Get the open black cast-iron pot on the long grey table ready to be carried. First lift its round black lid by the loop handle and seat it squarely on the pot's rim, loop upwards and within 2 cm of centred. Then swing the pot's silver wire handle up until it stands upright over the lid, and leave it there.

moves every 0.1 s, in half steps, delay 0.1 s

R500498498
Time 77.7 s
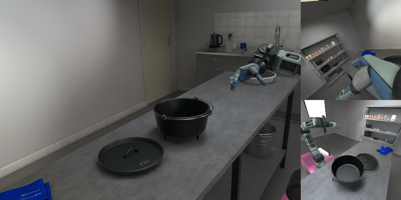C519 R584565478492537407400495507081t513490603i518589604m503590605r489590602l476588586e698588472

Rt506503501i500503499m500501500
Rt531522501i501508497m500508499r500503499
Rt548548489i503520488m500521494r499511496l498504498
Rt542569472i504526481m500528489r497523487l495508494
Rt509574461i504523481m500525486r496526483l492513488
Rt488552470i502514487m500518487l492512488
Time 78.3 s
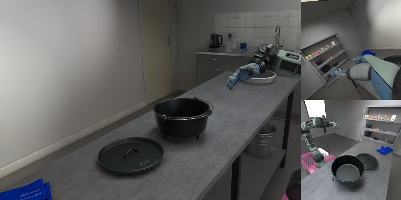C519 R584565478492537407400496507062t562533594i520606595m503610600r488602597l474591584e698588472

Ri501504496m501508493r499509492l495506494
Ri500501499m501502498l498503497
Ri499484509m500490507r500497502l499500499
Rt501498501i498465509m500470512r501480512l501493504
Rt503496503i498457501m500454507r502460511l503476508
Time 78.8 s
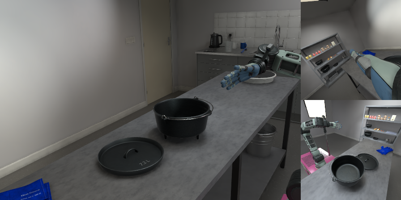C519 R584565478492537407400496507021t551585564i522613589m504624591r486620584l467600576e698588472

Rt503497502i499469493m500459497r503459503l505465503
Rt503498501m500476493r502469495l504470497
Ri500495497m500491496
Rm500497499r500493497
Rt500499501r500497498l501497498
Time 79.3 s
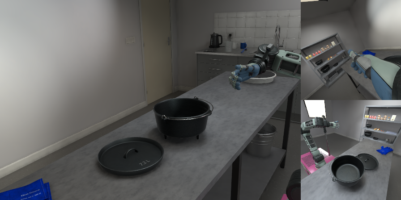C519 R584565478492537407400496507000t554581566i520568588m504572594r489569591l473561579e698588472

R496502501502502500500
R488508505506504500500
R472516513513510499500
R455526522519516499500
R442534526523520498500
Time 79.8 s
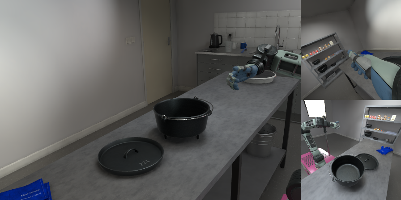C519 R581567480489541409401495510000t554580567i520568588m504571594r489566589l474558577e697587471

R434536531525522498500
R430538532530522497500
R430540530530522497500
R428540531529524499500
R430540530527524499500
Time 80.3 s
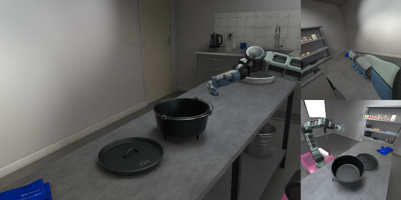C519 R562578489474562426404493528000t554580567i520568588m504571594r489566589l474558577e688585471

R428540531528524497500e459494492
R428540531530526497500
R429540529529526499500
R429540529529524499500
R430540530527522499500
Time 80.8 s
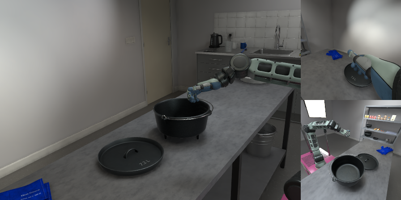C519 R540591500461580455414485548000t554580567i520568588m504571594r489566589l474558577e674582470

R429542529527524499500
R429540527530524497500
R427540529530524497500
R431540528527522499500
R438536523525520500500
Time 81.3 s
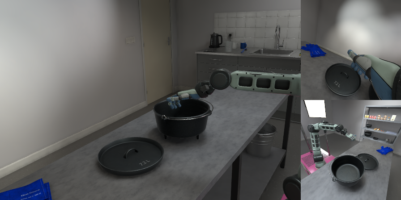C519 R522602509457589484424474559000t554580567i520568588m504571594r489566589l474558577e662582469

R441534522523520500500e430514466
R440536524523520498500e422520457
R437538527525520498500e410534440
R433540526527522499500
R429544529527524499500
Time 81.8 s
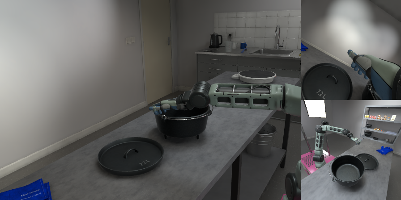C519 R505612517458590512435461565000t554580567i520568588m504571594r489566589l474558577e641587459

R430542530525522498500
R437538527523520498500
R453528521519516499500
R472518513513510499500
R490506508
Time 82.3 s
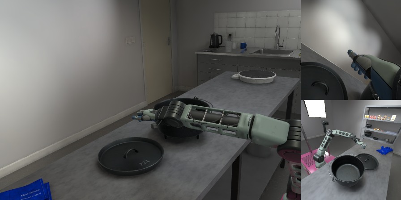C519 R487622525465585539446448566000t554580567i520568588m504571594r489566589l474558577e612605441

R498500501
R502496500502500500500
hold
hold
R499504504
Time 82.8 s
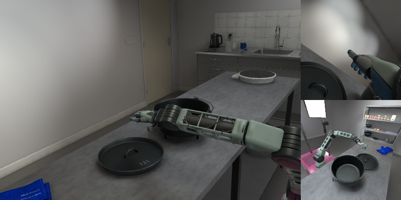C519 R485623526467584543447446565000t554580567i520568588m504571594r489566589l474558577e609608440

R492514508
R480534515498498500500
R469552523498494500500
R461566531498494500500
R454576534498494500500
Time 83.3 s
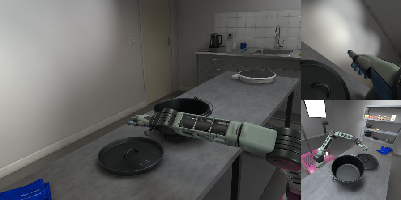C519 R481631529466584542446446565000t554580567i520568588m504571594r489566589l474558577e604610442

R452580533498494500500
R454578534498494500500
R464576528498494500500
R474574520
R487568511500498500500
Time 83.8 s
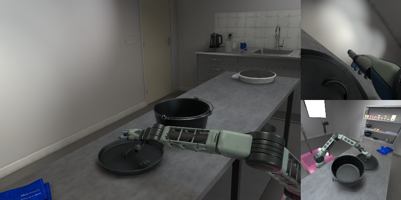C519 R468653538465585538442448563000t554580567i520568588m504571594r489566589l474558577e590616448

R497562503500498500500
R507542496
R511526490
R510508492
hold
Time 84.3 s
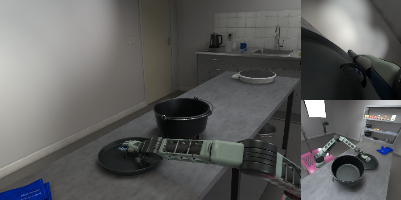C519 R467667539464586538441448562000t554580567i520568588m504571594r489566589l474558577e585622446

hold
Ri499494497m500493497r501493497l501495497
Ri499489494m500487493r501488494l501491494
Ri499489494r501489493l500496498
R503498497i500490493m500490492r500490492l500501501
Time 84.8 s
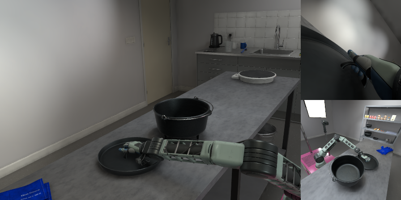C519 R468667539464586538441448562000t554580567i519559584m504562589r490557584l474555574e586622446

Ri500492492m500491491r500492492
Ri500493492m500492491r500493491
Ri500495492m500493491r500500501
Ri500495491m500494491r500502503
Ri500495491m501494490
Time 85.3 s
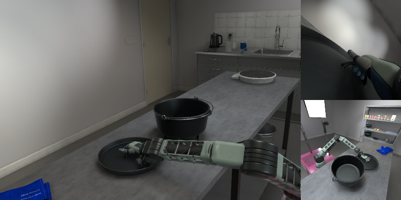C519 R468668538464586538441448562000t554580567i519547570m504548574r490549578l474557576e586622446

Ri500495491m500494490
Ri500495491m500495489
Ri500500501m500500501r500499499l500496497
Rt499501499i500501500m500501500
Rt498501499i500501500m500501500r500498498
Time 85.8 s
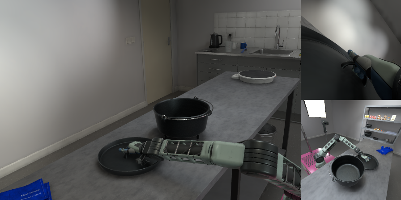C519 R467668538464586538441448562000t554580567i519542562m504542564r490549578l474557576e586622446

Rt497501499i500500499m500500499r500498498
Rt496502500i500500499m500500499r500498498
Rt495502499i500500499m500500499r500498497l501496498
Rm500500498r500498497
Rt497501499i500500498r500498497
Rt498501500m500500498r500498497
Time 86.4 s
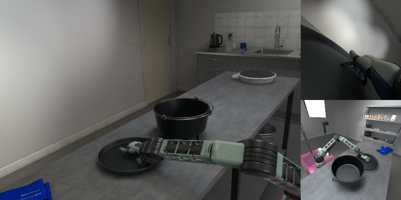C519 R467668538464586537441448562000t547583566i519542560m504543562r490546574l474556575e586621447

Ri500500498m500500497l500496498
Ri500500498r500498498
R503488497i500500498m500500497
R503476497i500500498r500498498
R501452494i500500498m500500498
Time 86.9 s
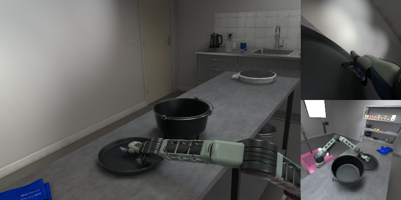C519 R467668538465586537440449562000t546584566i519542557m504542559r489544573l473556574e586621447

R500424494m500500497r500499497
R500388494i501501496r500499496
R504364499m500500497r500499496e531450533
R505360497i500501496m500500497r500499496e531448539
R505362497i500501496r500499496e527454540
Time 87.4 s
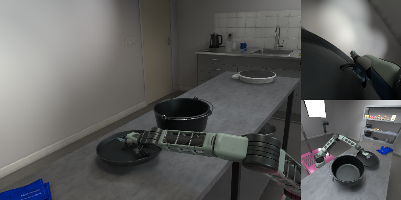C519 R466648538464585538442448562000t546584566i519539557m504540556r490541572l474553573e591614451

R505366495m500500497r500499496l501499499e523458541
R508366500i500501496r500499496e520462544
R525376515m500500497l500499499e527458546
R545390532r500499496l500499499e538452547
R567420552i501501496m500500497l500499499e551448542
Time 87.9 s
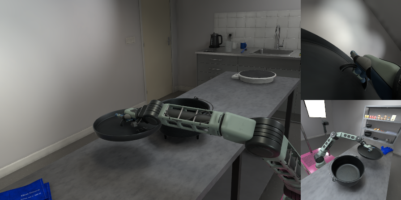C519 R469619540464585538442447562000t546584566i519538555m504538553r490538571l474552572e597604461

R581452564r500499496l500499499e558448538
R590456567l500499499e563450537
R590462567i500502496m500501497r500499496l500499499e562454539
R590470568i500502496l500499499e563456543
R587482570i500502496l500499499e562458547
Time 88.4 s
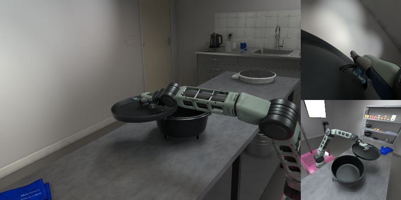C519 R487611556463585538442447562000t546584566i519537554m504537551r490536569l474550570e610594467

R588480568m500501497r500499496l500499499e563462551
R589478570e563464553
R588478568i500502496l500499499e562468555
R587480570m500501498r500499496e564470558
R585484565l500499499e561474559
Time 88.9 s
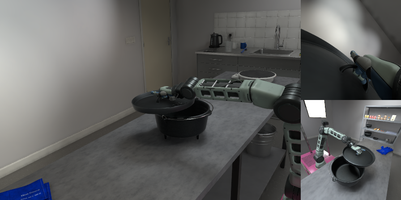C519 R510612576463585538442447562000t546584566i519536553m504537549r491535567l474549569e626585478

R579488562497502497500m500501497e558480556
R569496553e549484550
R557502544i501502496r500499497l500499499e539490541
R542500529499500496500e527492532
R527494515r500499497e517496523
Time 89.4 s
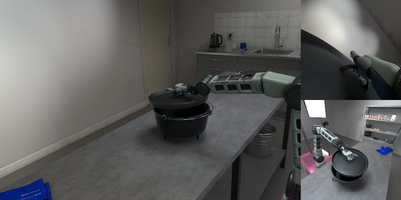C519 R529615594463585538443447562000t546584566i519535551m504537548r491533566l474548568e640580490

R514486502m500501497r500500497l501499499e509498513
R507482496r500500497e504500509
Re502500507
Ri500502497r500500497l500499499
Rr500500497
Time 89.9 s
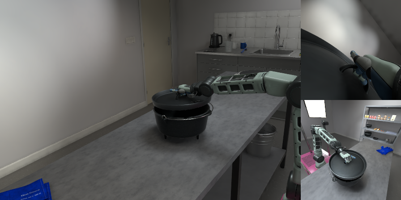C519 R532617596463585539442447562000t546584566i519535550m504536547r491532565l475547567e643579492

R503486495497500497500r500500497l500499499
R501494496496500499500r499500497
R500504498494500499500m500501498
R500510498494500499500r500500497l500499499
R500508498494500499500
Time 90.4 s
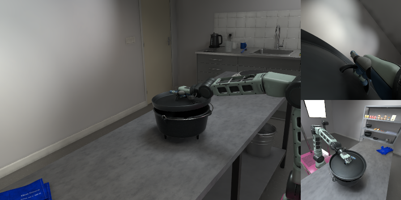C519 R532620597463585538443447562000t546584566i519535550m504536546r490531564l475547566e642579493

R501498496495500497500
R500490500r500500497l500499499
R497486503
R497486503499500498500
R502488499500500500500r499500496l500499499
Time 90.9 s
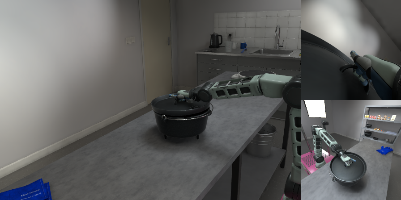C519 R531625598462585537443447563000t546584566i519535550m504535546r491530563l475546565e640580494

R503494495500500498500
R500514498502500500500i500502497m500502498r500500497l500499499
R500506498502500500500t501499500i500501504m500500506r500503504l500501502
R505498497497500497500t505498501i499508524m500504528r500515516l500503505
R505492497t507497501i500525536m500525545r499528526l499508509
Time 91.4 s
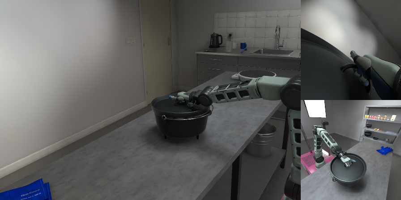C519 R530627598458581541446442561000t546584566i519534548m504535545r491530561l475546565e637580492

R502490500t507497501i502535533m500535540r499531521l499508509
R502494499i502527516m500531521l499508506
Ri500511505m500514506l499505503
R503500497i500504501m500507501r499504501
hold
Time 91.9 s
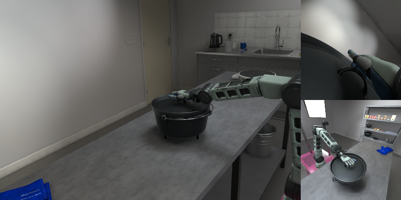C519 R530625598459583539445444562000t554581567i520566588m504567593r489564589l474556576e638580493

Rr500501500
hold
hold
R503498497
hold
hold
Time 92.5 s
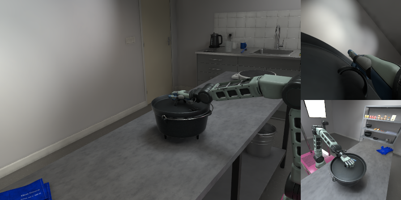C519 R531625598460583539445444562000t554580567i520568588m504571593r489566589l473557576e639580493

R502496499
hold
R500494500
R499484504502500500500
R499468504503500503500
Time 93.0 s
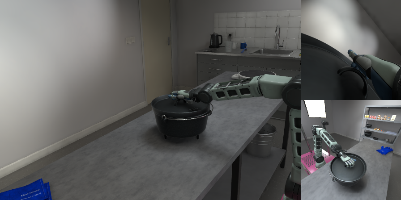C519 R530624598460583539445444562000t554580567i520568588m504571593r489566589l473557576e639580493

R504446493
R513440481
R522462472
R525486467500498498500
R527496468
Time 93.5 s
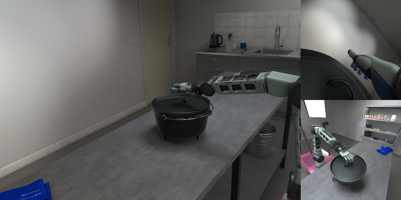C519 R533614594459582540445443561000t554580567i520568588m504571593r489566589l473557576e644579490

R527496468
R530496462e521504458
R539496452502498500500e531506444
R546496440
R555496430500498498500
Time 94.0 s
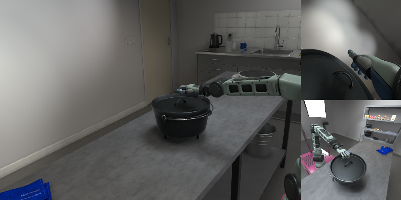C519 R542614583458582540444442560000t554580567i520568588m504571593r489566589l473557576e651580480

R563498423500498498500
R566498418500498498500
R567500416500496498500
R565508415502496500500
R565522417504498501500
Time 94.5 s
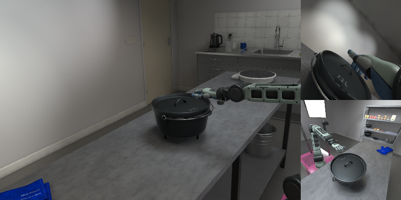C519 R558614562458582540442442557000t554580567i520568588m504571593r489566589l473557576e669585460

R555546430507498504500
R542574449510498509500
R526588470512498511500
R513590483512500511500
R506574493508500510500
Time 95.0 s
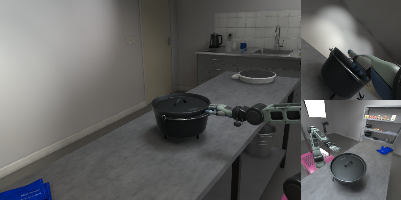C519 R569631548452575546445433551000t554580567i520568588m504571593r489566589l473557576e685593447

R502550499505500505500
R500526500503500503500
R500510498
hold
hold
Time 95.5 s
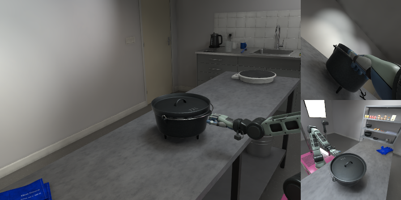C519 R569641547449571549449429548000t554580567i520568588m504571593r489566589l473557576e684592449

hold
hold
hold
R500498502
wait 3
Ri500502501
Rt498502499i500514506m500508505r500503502l500501501
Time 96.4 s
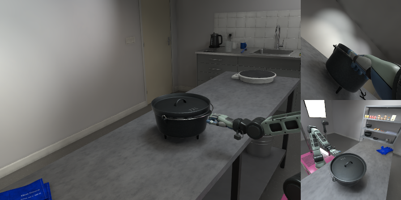C519 R569641547449571549448429549000t554580567i520568588m504571593r489566589l473557576e684592449

Rt496504498i501531506m500527508r499517507l499508504
Rt495505497i502542496m499542502r498536505l497524506
Rt495505496i502534489m499543491r497546493l495537499
Rt495504497m499528487r497536487l496531494
Rt497502499i501507494m500514489r498519488l497520490
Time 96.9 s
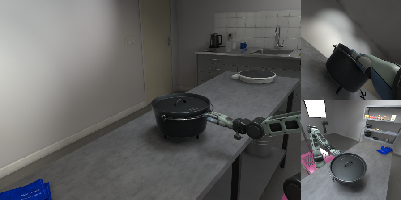C519 R569641547449571549448429549018t549586563i522614587m504619595r486610591l469589581e684592449

Rt498500501i501501499m500504496
Rt501495506i501495505m500485510r500493506l499502498
Rt497490511i501485513m500437516r502458519l502481512
Rt490485513i502481515m501412485r505420501l509445509
Rt481484510i502485510m501430456r506424460l514433481
